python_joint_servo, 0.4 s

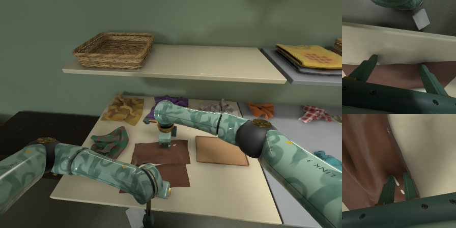R joints 73 -6 -93 58 99 -93 3, 476 63 853, 0 0 -100, 100 1 0, 19. L joints 57 30 -100 127 70 -110 130, 280 81 834, 19 -1 -98, 10 99 1, 90. Torso joints 368. Base. Head 6 46. Camera 135 8 1406, 69 7 -72, 10 -100 0
right.servo_j([1.280, -0.098, -1.622, 1.014, 1.734, -1.627, 0.058])
right.gripper.move(0.019)
left.servo_j([0.989, 0.516, -1.740, 2.214, 1.225, -1.912, 2.274])
left.gripper.move(0.090)
torso.move(0.368)
base.move(0.000, 0.000, 0.000)
head.move(0.098, 0.800)

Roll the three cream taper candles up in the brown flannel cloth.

right.servo_j([1.276, -0.104, -1.622, 0.997, 1.730, -1.623, 0.046])
left.servo_j([0.984, 0.529, -1.734, 2.210, 1.233, -1.880, 2.250])
